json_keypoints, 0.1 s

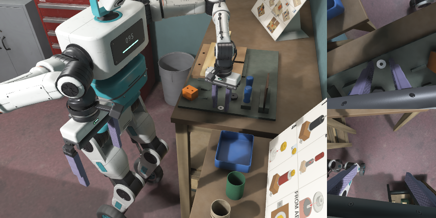R 346 -448 1101, 0 0 -100, 0 -100 0, 128. L 462 134 876, 0 0 -100, -100 5 0, 41. Base. Camera 775 -795 1707, -41 64 -65, 87 48 -7
{"right": {"points": [346.2, -448.3, 1220.8, 346.2, -374.2, 1100.9, 346.2, -522.2, 1100.8]}, "left": {"points": [461.6, 134.4, 996.2, 431.3, 135.6, 876.2, 491.9, 132.4, 876.2]}, "base": [0.0, 0.0, 0.000]}

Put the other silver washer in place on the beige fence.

{"left": {"points": [461.9, 133.4, 996.5, 451.3, 134.5, 876.5, 471.9, 133.3, 876.4]}, "base": [-0.1, 0.0, 0.000]}
